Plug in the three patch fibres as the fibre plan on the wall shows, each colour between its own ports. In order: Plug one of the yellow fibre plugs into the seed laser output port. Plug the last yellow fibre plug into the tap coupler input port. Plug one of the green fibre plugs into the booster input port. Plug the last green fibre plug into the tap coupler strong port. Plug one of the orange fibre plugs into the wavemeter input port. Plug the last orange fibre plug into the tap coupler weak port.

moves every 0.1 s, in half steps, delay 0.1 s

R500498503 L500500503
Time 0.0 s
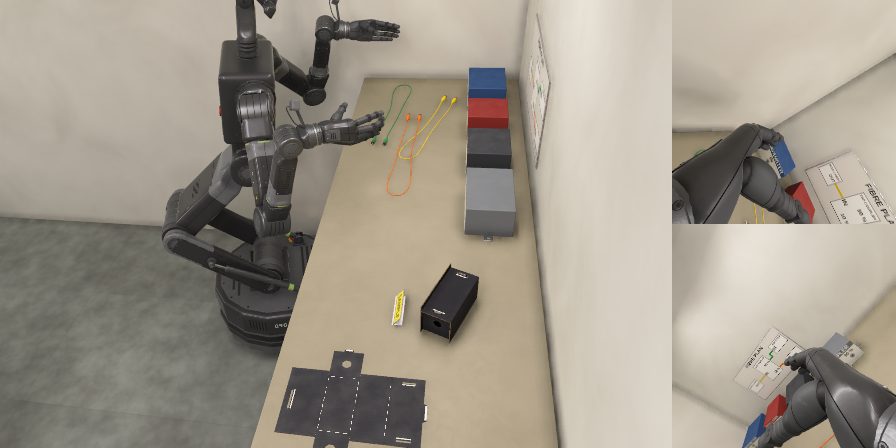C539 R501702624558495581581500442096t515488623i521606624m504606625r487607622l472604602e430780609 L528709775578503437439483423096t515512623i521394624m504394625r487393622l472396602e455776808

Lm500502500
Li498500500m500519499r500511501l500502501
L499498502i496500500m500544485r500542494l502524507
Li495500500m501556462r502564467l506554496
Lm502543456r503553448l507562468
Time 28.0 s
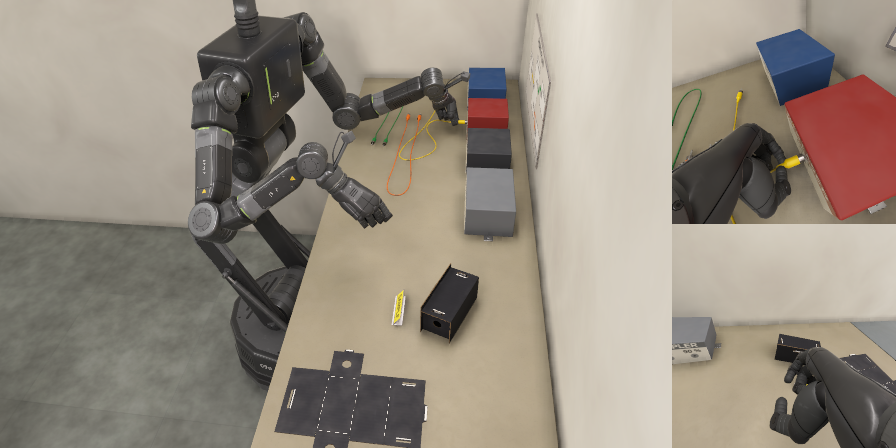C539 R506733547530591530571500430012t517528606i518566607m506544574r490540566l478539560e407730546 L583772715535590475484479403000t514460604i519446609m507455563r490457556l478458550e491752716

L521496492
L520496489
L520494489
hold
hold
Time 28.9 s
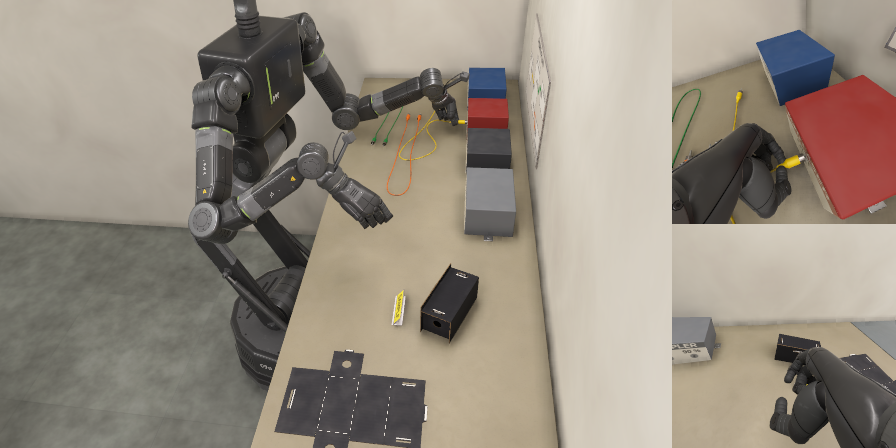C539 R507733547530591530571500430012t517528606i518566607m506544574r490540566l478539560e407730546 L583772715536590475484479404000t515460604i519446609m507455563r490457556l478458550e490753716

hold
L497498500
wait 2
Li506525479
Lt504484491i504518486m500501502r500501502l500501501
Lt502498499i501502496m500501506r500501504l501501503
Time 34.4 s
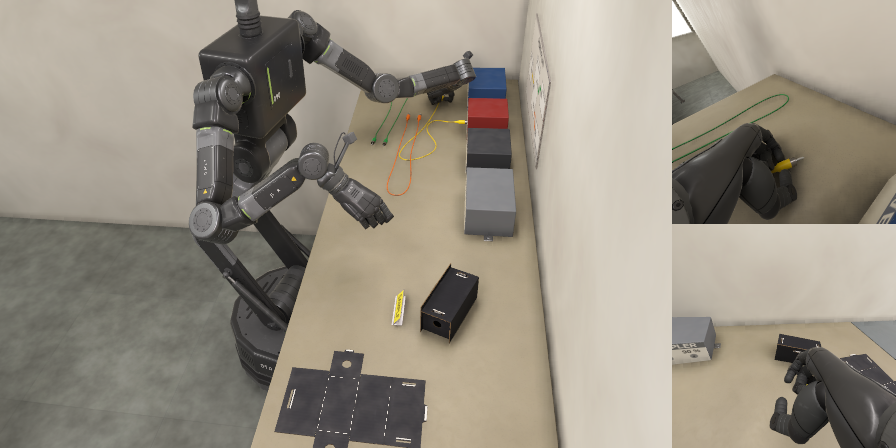C539 R507734547530591530571500430012t517528606i518566607m506544574r490540566l478539560e407730546 L577778772519592534588500453004t518467605i518440606m506457568r490460560l479461554e519731713

L499498502t500494499i501505499r500499498
L500496500t500494498i501505498m500499498l500499498
Lt500495499i501505499m500499498r500499498
Lt500498500i500503500m500499498
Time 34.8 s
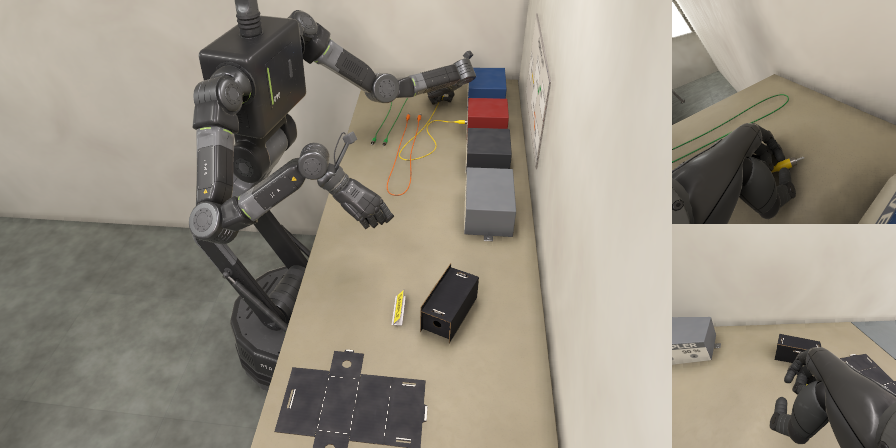C539 R507734547530591530571500430012t517528606i518566607m506544574r490540566l478539560e407730546 L577778772518592534588500453001t518465605i519441606m506456565r490459558l479460552e519731713

Lt500499500i500502500r499499499l500499500
Lm500500501r499499500
hold
Lt500497499i500503499
hold
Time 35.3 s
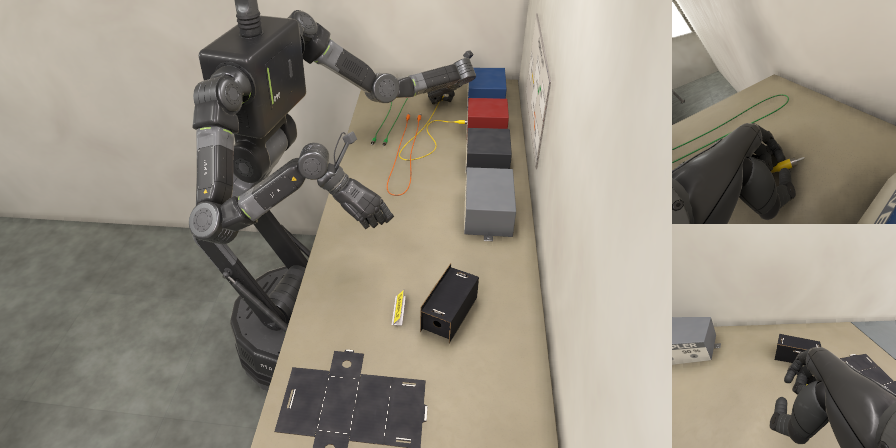C539 R507734547530591530571500430012t517528606i518566607m506544574r490540566l478539560e407730546 L577778772518592534588500453002t518465606i518441607m506456565r490458557l478458552e519731713

hold
hold
hold
L497498500
hold
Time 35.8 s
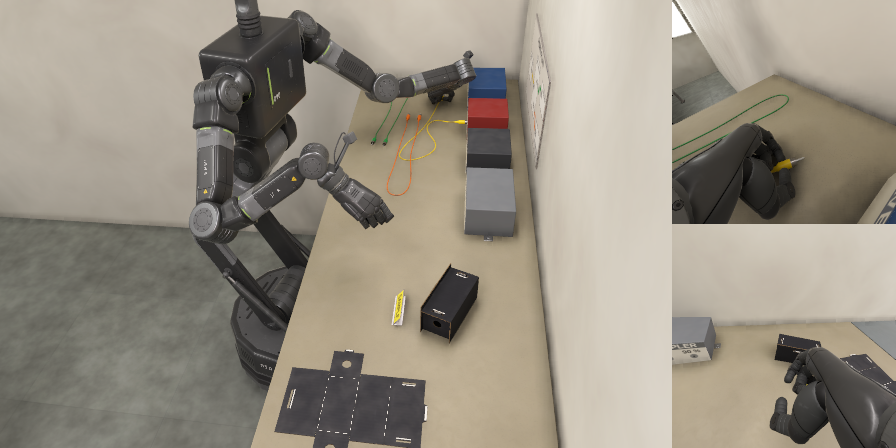C539 R507734547530591530571500430012t517528606i518566607m506544574r490540566l478539560e407730546 L577778772518592534588500453001t518465606i518441608m506456565r490458557l478458552e519731713

hold
hold
Le503496487
Le510490477
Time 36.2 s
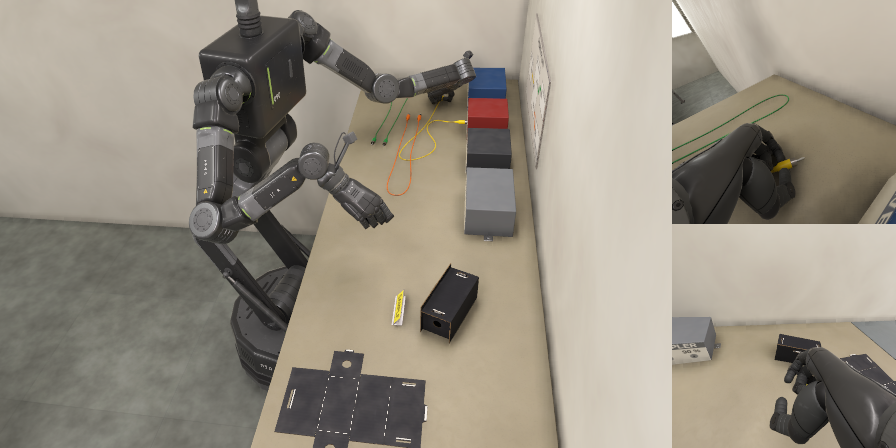C539 R507734547530591530571500430012t517528606i518566607m506544574r490540566l479539560e407730546 L577778772518592534588500453001t518465606i518441608m506456565r490458557l478458552e519731713

Le511486472
Le512482474
Le513482476
hold
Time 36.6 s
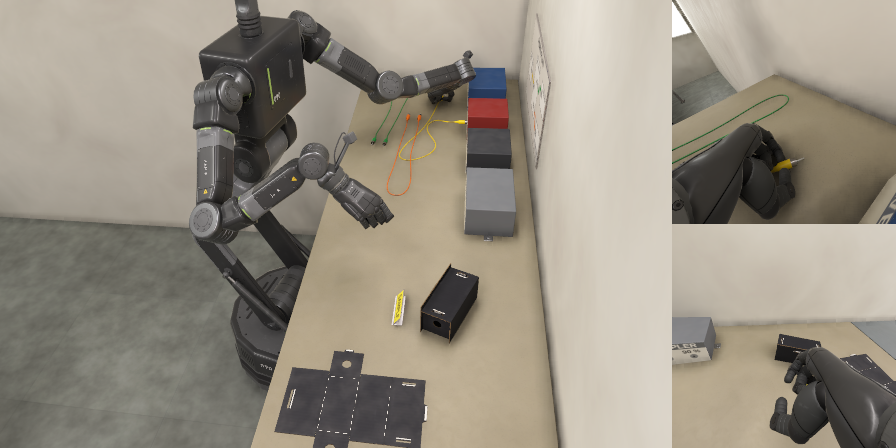C539 R507733547530591530571500430012t517528606i518566607m506544574r490540566l478539560e407730546 L577778771518592534588500453001t518465606i518441608m506456565r490458557l478458552e521728708

Lt501497499i501504498r500500501
hold
hold
L499488502i501504498
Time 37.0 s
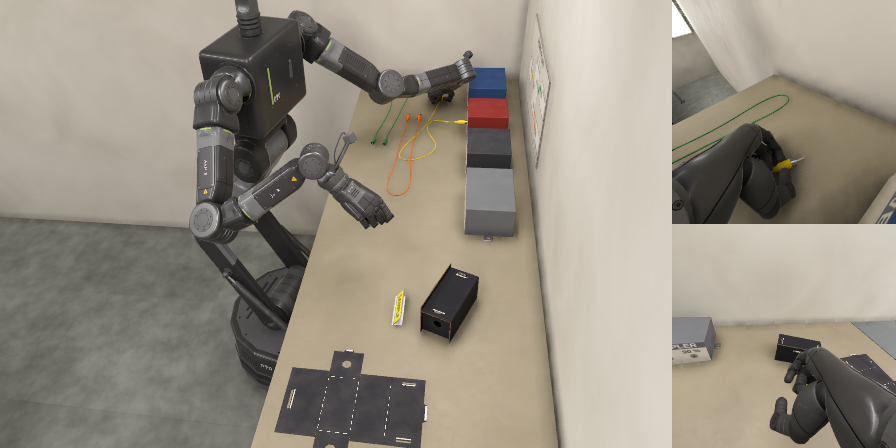C539 R507734547530591530571500430012t517528606i518566607m506544574r490540566l478539560e407730546 L577778771518592534588500453001t518465606i519441607m506456565r490458558l478458552e522727706

L499476502t501495498i501506497m500500499r500499499
L498464499t501494498r500499498
L498456499m500499498l500500499
L494444500
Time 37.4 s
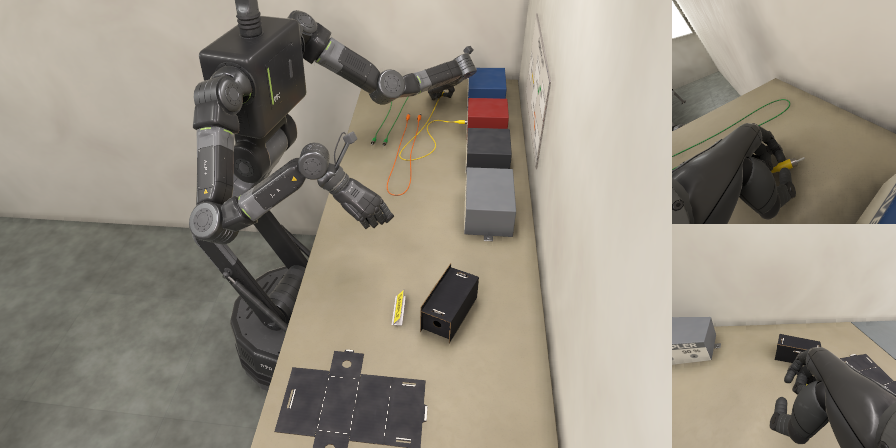C539 R507734547530591530571500430012t517528606i518566607m506544574r490540566l479539560e407730546 L577773771519592534588500453001t518465606i519442607m506456564r490457557l478458552e522727705

L485434502e503492476
L469430505e497498470
L457436507
L458450509t500493497i501507497
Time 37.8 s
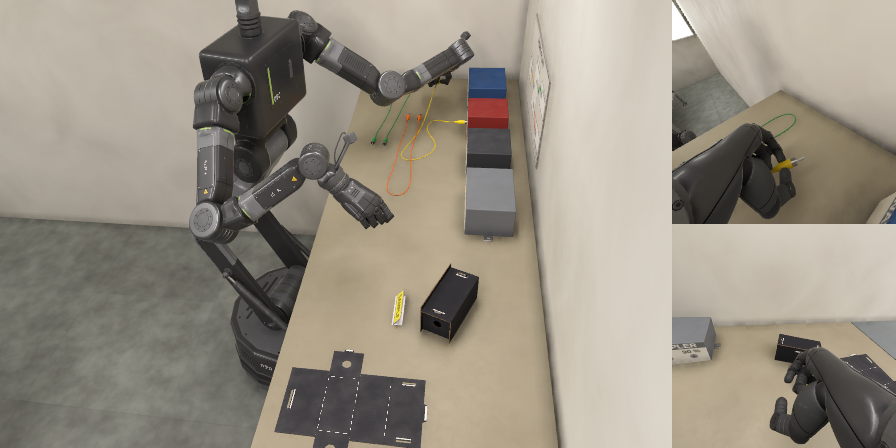C539 R507734547530591530571500430012t517528606i518566607m506544574r490540566l478539560e407730546 L572757772519592534588499453001t518465606i519442607m506455563r490457556l478458551e522726699

L469464508t501492496i502508496
L485480505t501493497i501507496
Lt501494498i501506497
hold
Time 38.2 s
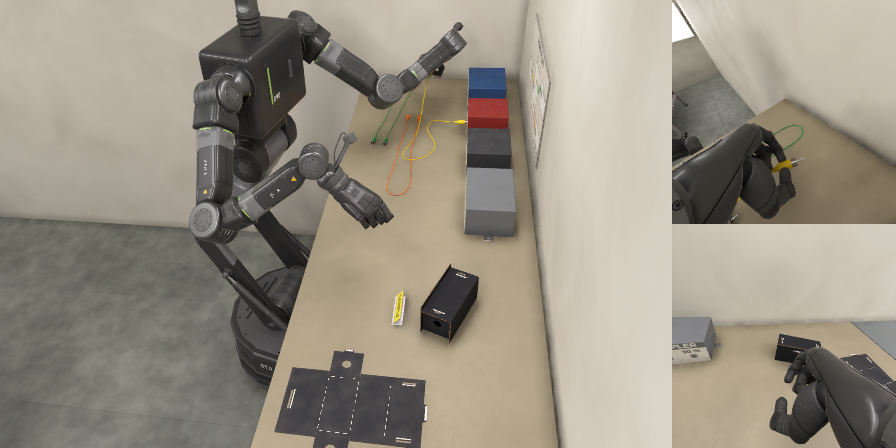C539 R507734547530591530571500430012t517528606i518566607m506544574r490540566l478539560e407730546 L568753773519592534588500453001t518465606i519442607m506455563r490457556l478458551e521727698

hold
L497498500
hold
B501495502
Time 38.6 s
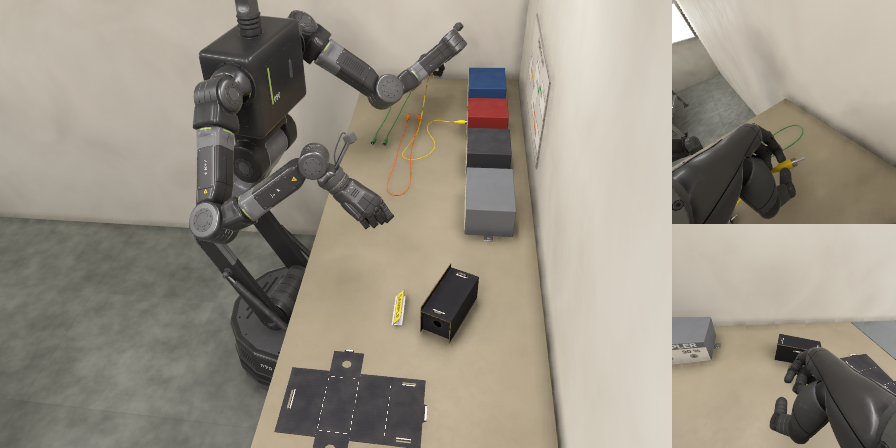C539 R507734547530591530571500430012t517528606i518566607m506544574r490540566l478539560e407730546 L568753773518592534588500453001t518465606i519442608m506455563r490457556l478458551e521727698

B502488505
B503479508
B503470510
B505462513
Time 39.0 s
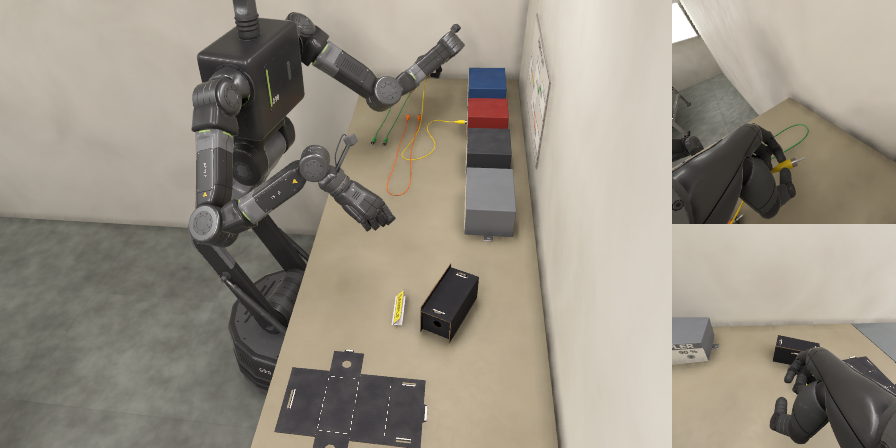C539 R507733541529591530573500431012t517528606i518566607m506544574r490540566l478539560e406730537 L563753769518592534589500455001t518465606i519442608m506455563r490457556l478458551e517727691

B506455516
B507449519
B508444521
B509441522
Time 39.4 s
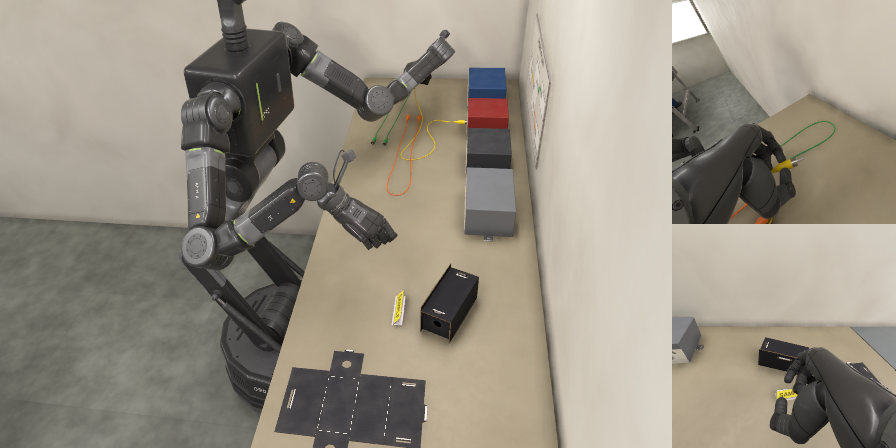C539 R507733526528591532576500435012t517528606i518566607m506544574r490540566l478539560e407730521 L552753756516592535591500459001t518465606i519442608m506455563r490457556l478458551e511727679

B509439522
B509437523
B509437523
B509438523
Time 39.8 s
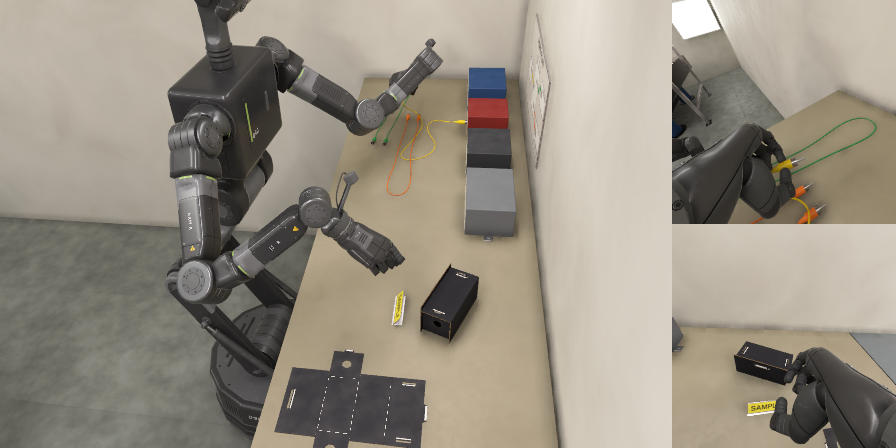C539 R510733503525591534581500441012t517528606i518566607m506544574r490540566l478539560e411730487 L536753735513592536594500466001t518465606i519442608m506455563r490457556l478458551e501727653

B508441521
B507443520
B507448519
B507455517
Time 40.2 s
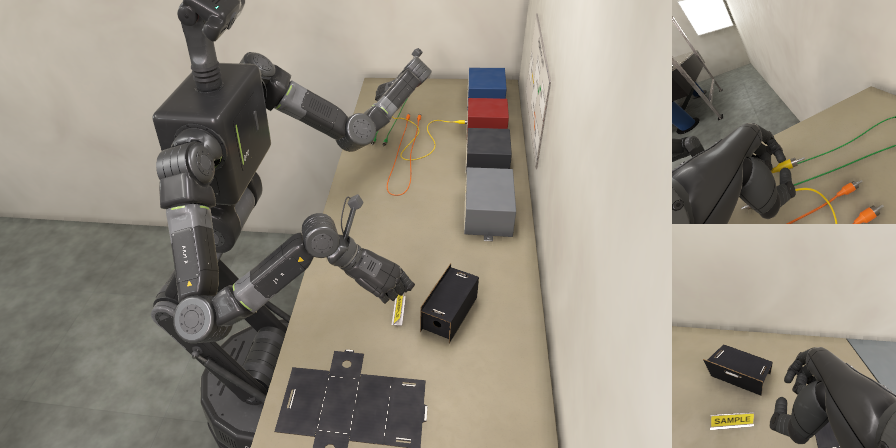C539 R512734485523591536584500446012t517528606i518566607m506544574r490540566l478539560e413730467 L525752719511592537596500471001t518465606i519442608m506455563r490457556l478458551e495727638

B505461514
B504468511
B503477509
B502485506
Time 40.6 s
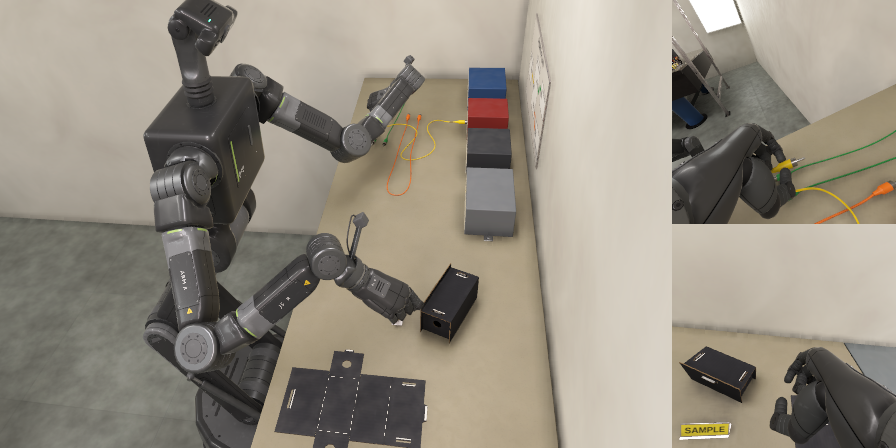C539 R515734473521591537586500449012t517528606i518566607m506544574r490540566l478539560e417730450 L519752707510592538597500475001t518465606i519442608m506455563r490457556l478458551e491727624

hold
hold
hold
hold
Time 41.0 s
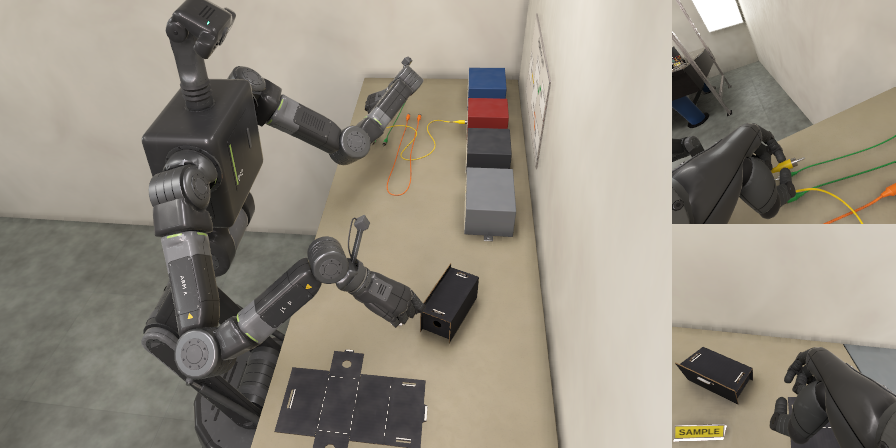C539 R515733472521591537587500450012t517528606i518566607m506544574r490540566l479539560e418730446 L517753706509592537597500476001t518465606i519442608m506455563r490457556l478458551e491727621

hold
hold
hold
hold
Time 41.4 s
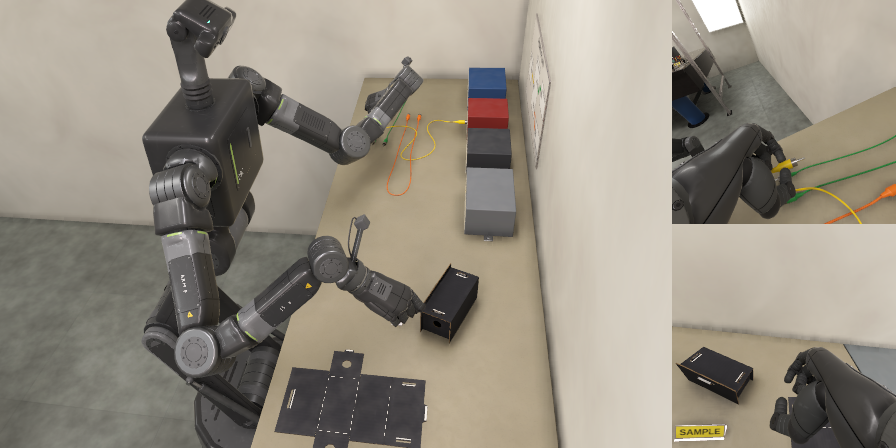C539 R515734471521591537586500450012t517528606i518566607m506544574r490540566l478539560e418730446 L517753706509592538597500476001t518465606i519442608m506455563r490457556l478458551e491727621

hold
hold
Le489512512
Le478526528
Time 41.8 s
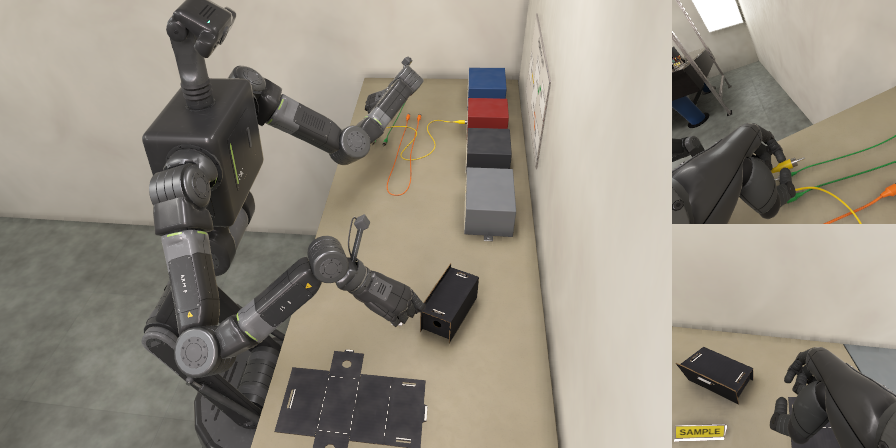C539 R515734472521591537586500450012t517528606i518566607m506544574r490540566l478539560e418730446 L517753706509592538597500476001t518465606i519442608m506455563r490457556l478458551e490728622

Le473530537
Le471526539
Le476520537
hold
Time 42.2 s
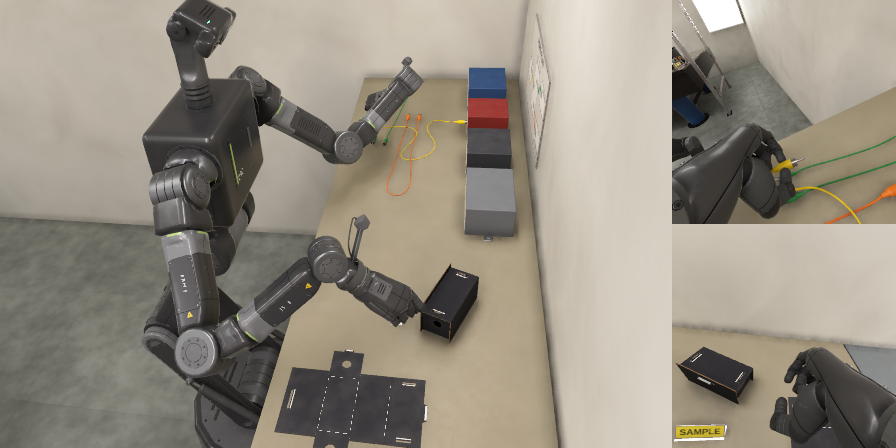C539 R515733472521591537587500450012t517528606i518566607m506544574r490540566l478539560e418730446 L517753706509592538597500476001t518465606i519442608m506455563r490457556l478458551e484734630

hold
hold
L503498479498508496500
L507500456497520495500
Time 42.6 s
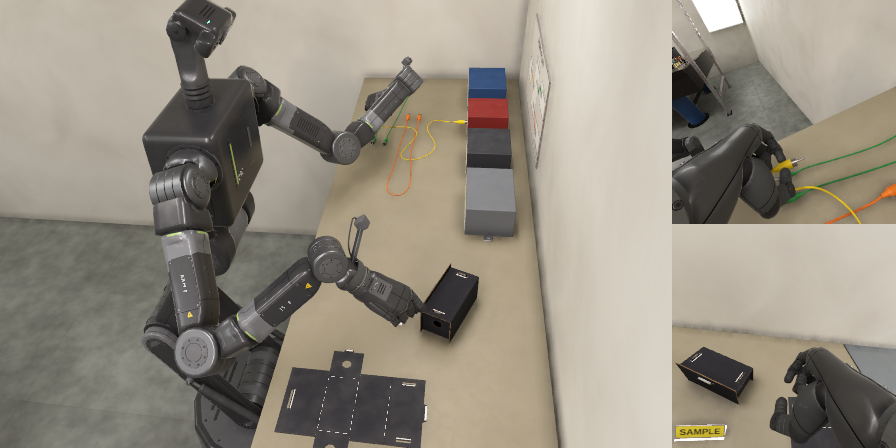C539 R515734472521591537586500450012t517528606i518566607m506544574r490540566l478539560e418730446 L517753705510592537597500476001t518465606i519442608m506455563r490457556l478458551e484734630

L514502430494530492500
L518502415492536491500t501493496i500505497
L520504404494542489500i501506497e463534433
L520504401492544488500t501491495i501507496e456534438
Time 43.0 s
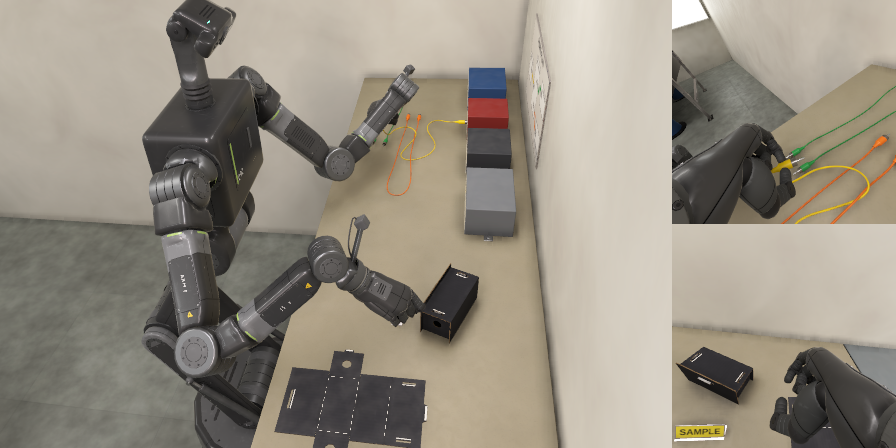C539 R515734472521591537586500450012t517528606i518566607m506544574r490540566l478539560e418730446 L522753689524593529588492453001t518464606i518442608m506455563r490457556l478458551e479740619

L522506402491542489500t501494497i501505497e451534462
L523506403489542488500t501493496i501507496e445536490
L523510403488542489500t502491496i502508496e444536509
L523514403489542491500t502490495i502509495e451528508
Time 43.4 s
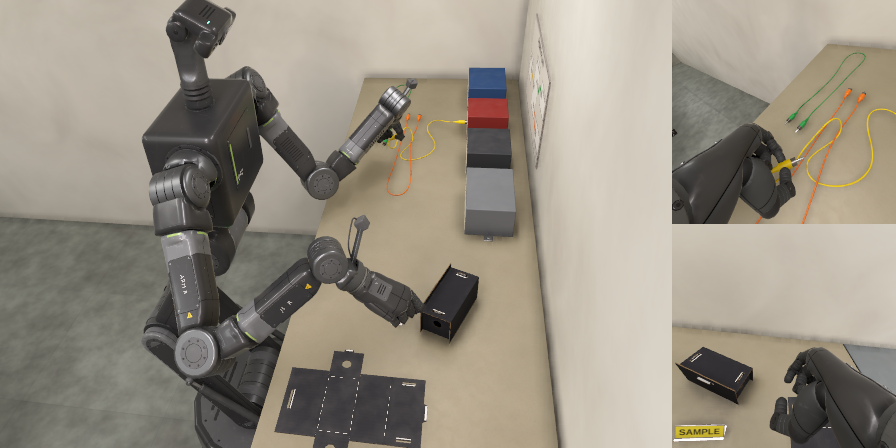C539 R515734471521591537587500450012t517528606i518566607m506544574r490540566l478539560e418730446 L527755667539591513568481429001t518464606i518442607m506455563r490457556l478458551e468747610

L523516403488542492500t501489494i502510494e458522506
L525516405488542492500t501487493i502512493e466518502
L528520405487540494500e472514508
L528522405487538494500i502513493e478510504
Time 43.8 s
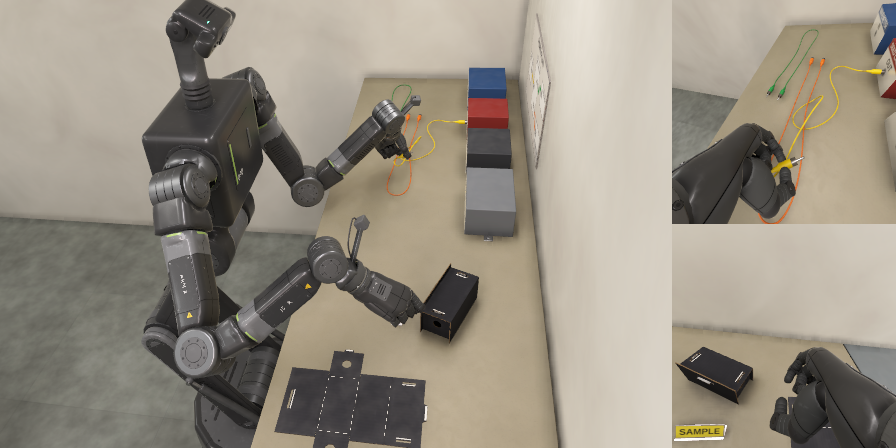C539 R515734471521591537586500450012t517528606i518566607m506544574r490540566l478539560e418730446 L533758644545589492541472413000t519464606i520442608m506455563r490457556l478458551e459753611

L526522406487538497500e482508505
L528526407487538497500e488506505
L529526409487538497500t503486492i499513492e493502496
L532526411487538497500e498500499
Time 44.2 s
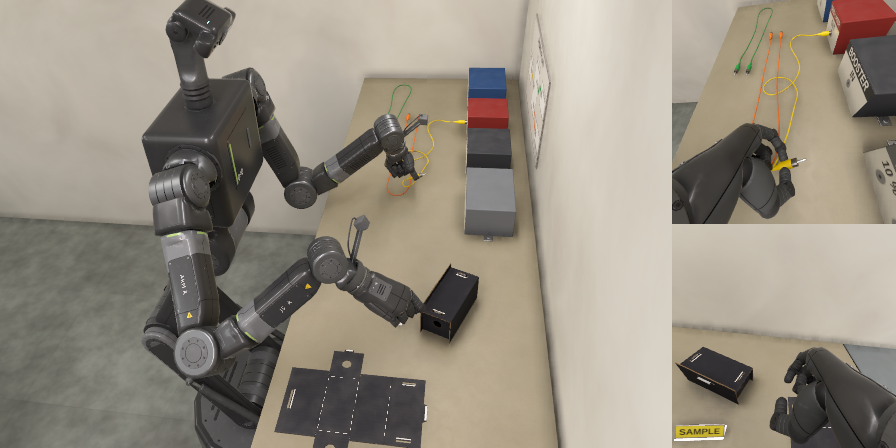C539 R515734471521591537586500450012t517528606i518566607m506544574r490540566l478539560e418730446 L539764622542586472514463408000t518464606i522442608m506455563r490457556l478458551e455754612

L539522428489532498500e513496519
L546520447491526498500e527492536
L550518464491522498500e536486544
L551516478493516499500e540480545
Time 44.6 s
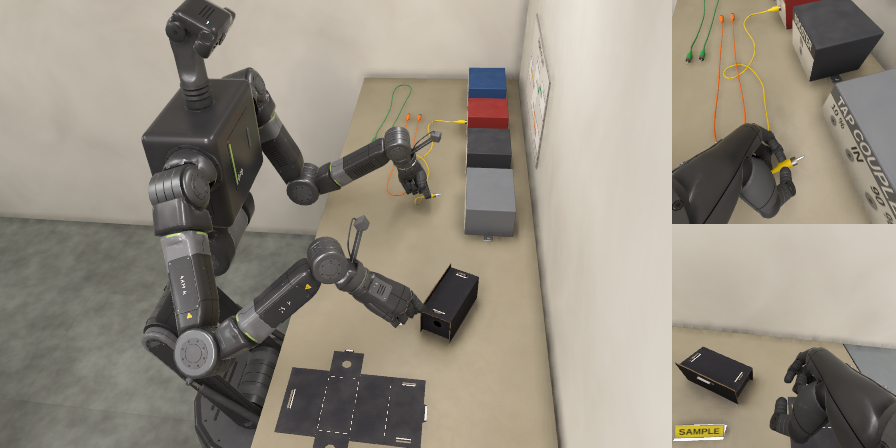C539 R515734471521591537586500450012t517528606i518566607m506544574r490540566l478539560e418730446 L548769605534583455491455411000t519464606i519442608m506455563r490457556l478458551e460753617

L549512487496512499500e540478540
L541510496497508500500e533480532
L523504501497504500500e520488520
hold
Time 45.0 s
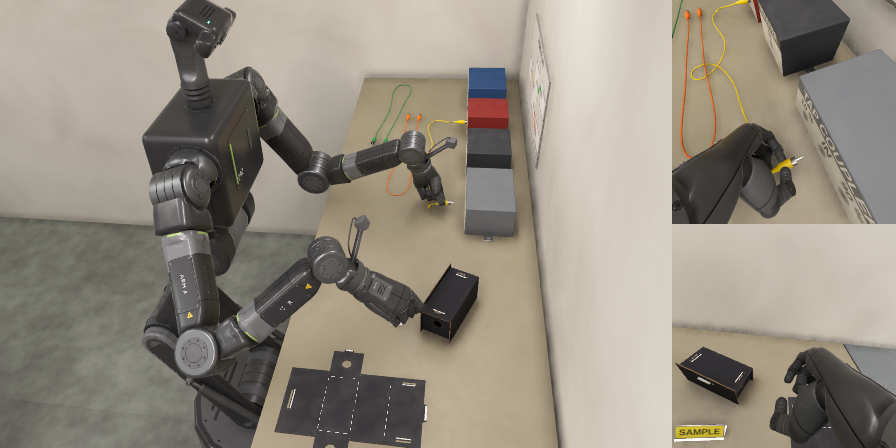C539 R515734471521591537586500450012t517528606i518566607m506544574r490540566l478539560e418730446 L557772602531581451485453413000t519464606i519442608m506455563r490457556l478458551e466749624

Lt502490495i501509495r500499499
Lt501494497i500506497m500500499
hold
hold
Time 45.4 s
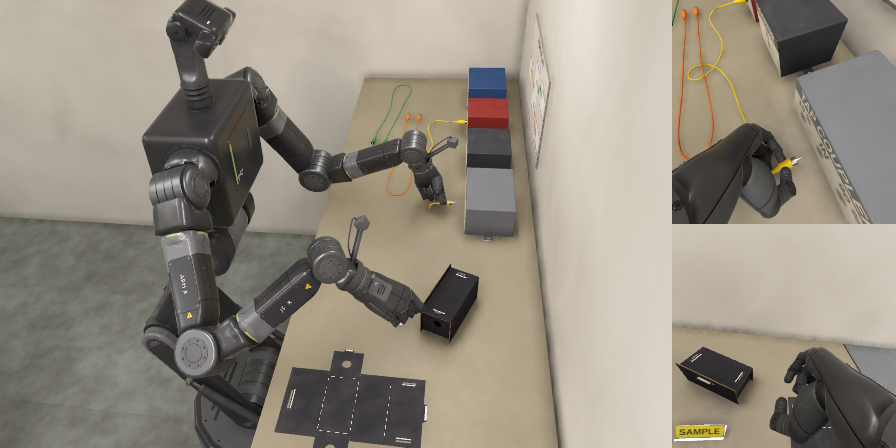C539 R515734471521591537586500450012t517528606i518566607m506544574r490540566l478539560e418730446 L557772603531581451485453413001t519464606i518442608m506455562r490456556l478458551e466749624

L500498503
L502498504
hold
hold
hold
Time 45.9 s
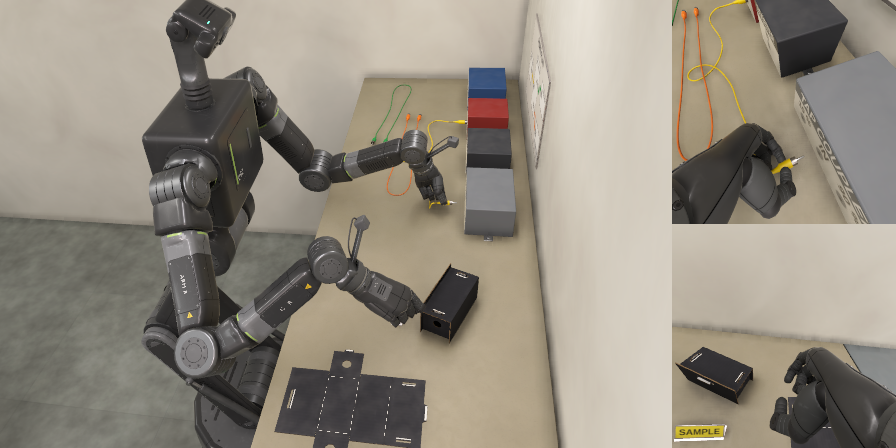C539 R515734471521591537586500450012t517528606i518566607m506544574r490540566l478539560e418730446 L557772603531581451485453413001t519464606i518442608m506455562r490456556l478458551e467748624

L508498499500506500500
L518496497500510500500e519486514
L521494497500510500500e523482520
L518496497500508500500e519486514
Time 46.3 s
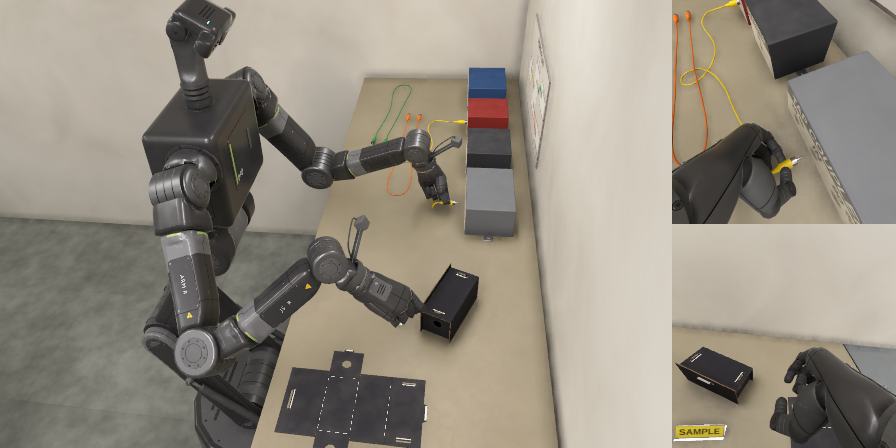C539 R515734471521591537586500450012t517528606i518566607m506544574r490540566l478539560e418730446 L560771602529581450481453414001t519464606i518442608m506455562r490456556l478458551e469747625

L513498498e514490505
L510498498
L510496498
L508498499
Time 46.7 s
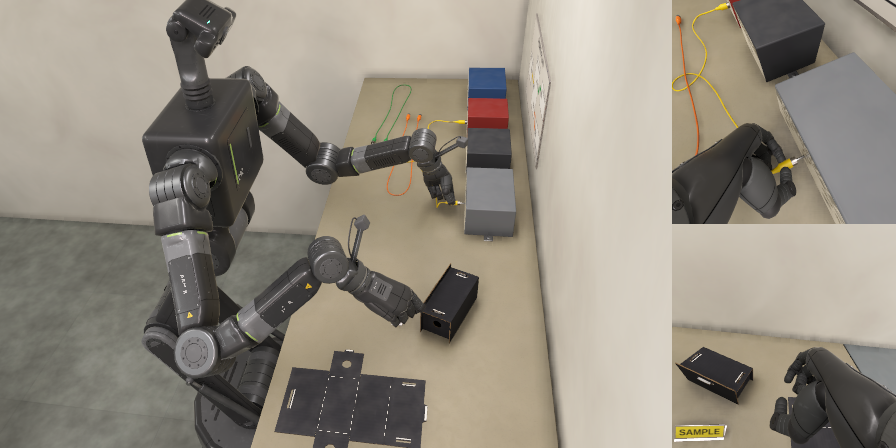C539 R515734471521591537586500450012t517528606i518566607m506544574r490540566l478539560e418730446 L563771601527581449479453414001t519464606i518442608m506455562r490456556l478458551e472744627

hold
Lm500500501
Lt501492496i502508495
Lt501491495i502509494
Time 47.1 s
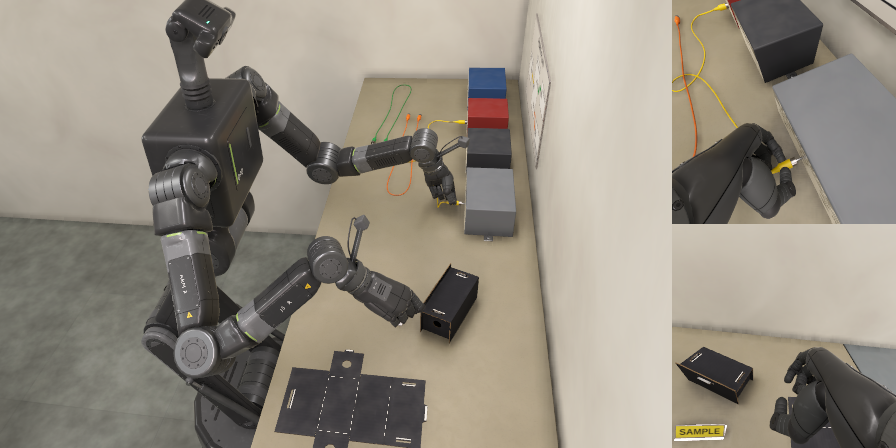C539 R515734471521591537587500450012t517528606i518566607m506544574r490540566l478539560e418730446 L563771601527581449479453414001t519464606i518442608m506455562r490456556l478458551e473744627

L503498500t502487493i503513492r500501500
L506498500t502479486i504520486m500501501r500501501
L510498498t504473480i506525480
L511496496
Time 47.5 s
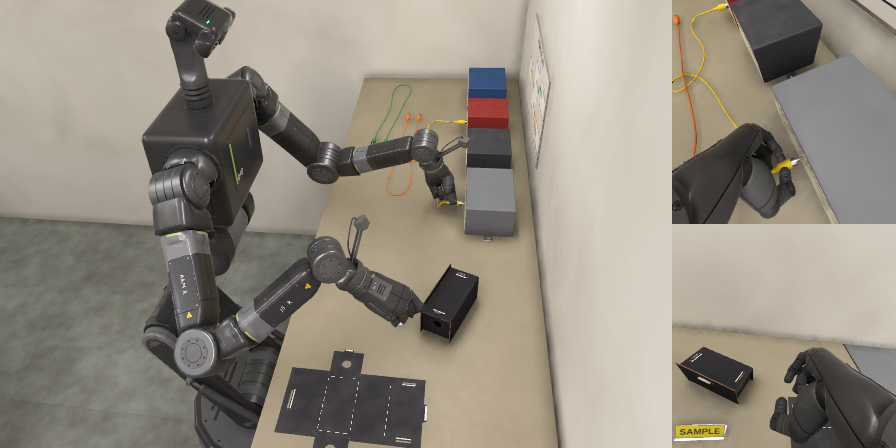C539 R515734471521591537587500450012t517528606i518566607m506544574r490540566l478539560e418730446 L564771601527581449479453414000t518464606i518442608m506455563r490457556l478458551e473744626

L511496496m500500499r500499499
L510496498i507526479m500499499
hold
hold
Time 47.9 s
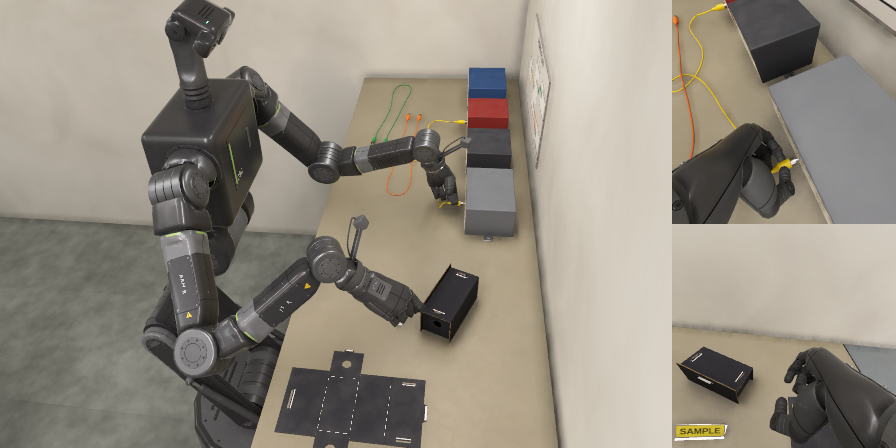C539 R515733472521591537587500450012t517528606i518566607m506544574r490540566l478539560e418730446 L565771601527582449479453414000t518463606i518442608m506455563r490457556l478458551e474743626

hold
L510496495
L511496491
L511496494
L513494498
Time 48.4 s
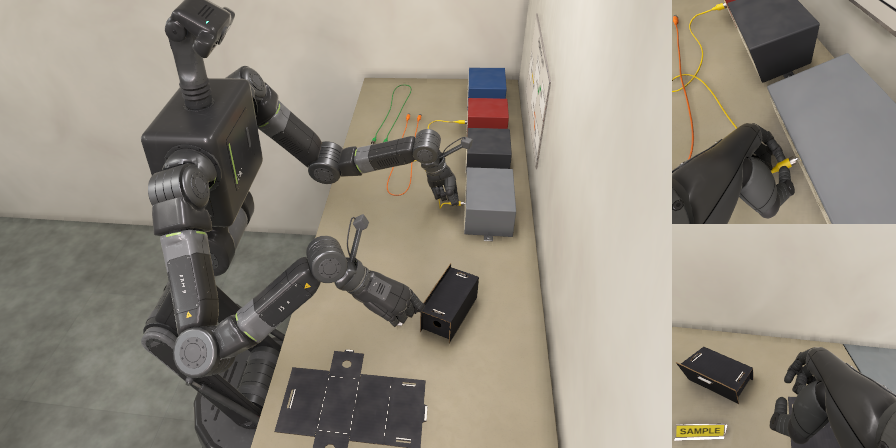C539 R515733472521591537587500450012t517528606i518566607m506544574r490540566l478539560e418730446 L565771600527582449480453414000t518462605i518441608m506455563r490457556l478458551e474743625

L511494499
L513496501
L511498499
L510498498
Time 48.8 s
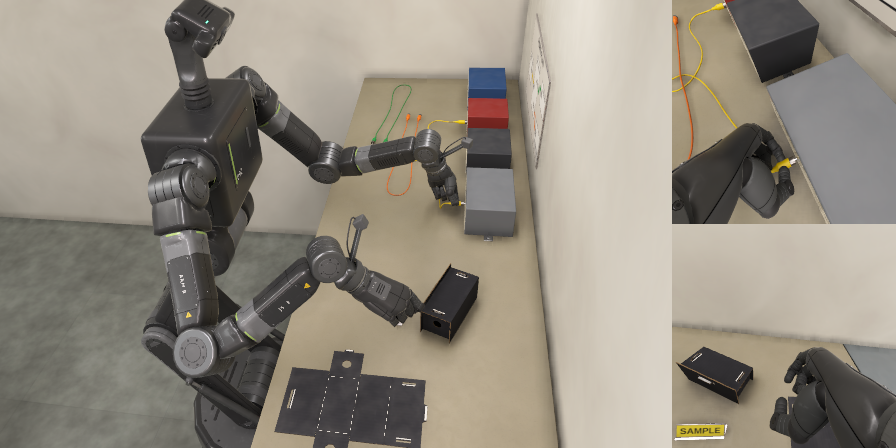C539 R515733472521591537586500450012t517528606i518566607m506544574r490540566l478539560e418730446 L565771601527582449480453414000t518462605i518442608m506455563r490457556l478458551e475743625

L508496497
hold
hold
L503496500t502486492i503515491
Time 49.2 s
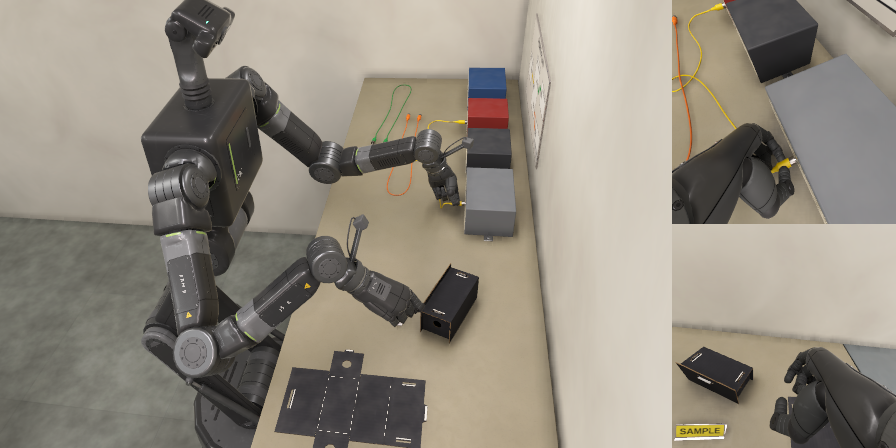C539 R515733471521591537586500450012t517528606i518566607m506544574r490540566l478539560e418730446 L566771600527582449480453414000t518462605i518442608m506455563r490457556l478458551e475743625

L496498502t500499500i500501500
Lt500501500i500499500
Lt499502500i499499500
Lt500502499i500498499
